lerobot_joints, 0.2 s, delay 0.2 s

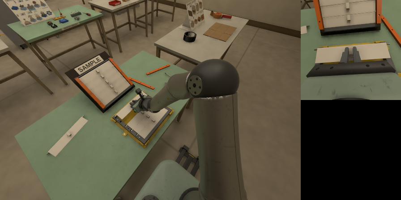R joints -48 41 16 117 142 27 7, 254 569 75, -1 79 -61, 100 1 0, 13. Torso joints 530. Base. Camera -11 197 712, 45 38 -81, 64 -77 0
{"j1.pos": -48.1, "j2.pos": 40.9, "j3.pos": 15.8, "j4.pos": 117.1, "j5.pos": 141.9, "j6.pos": 27.3, "j7.pos": 7.0, "grip.pos": 12, "t1.pos": 529.7, "forward.pos": 0.0, "left.pos": 0.0, "turn_left.pos": 0.0}

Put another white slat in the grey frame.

{"j1.pos": -44.4, "j2.pos": 37.8, "j3.pos": 19.0, "j4.pos": 118.9, "j5.pos": 135.1, "j6.pos": 16.9, "j7.pos": 12.4, "grip.pos": 0, "t1.pos": 529.6, "forward.pos": -0.1, "left.pos": 0.0, "turn_left.pos": 0.0}
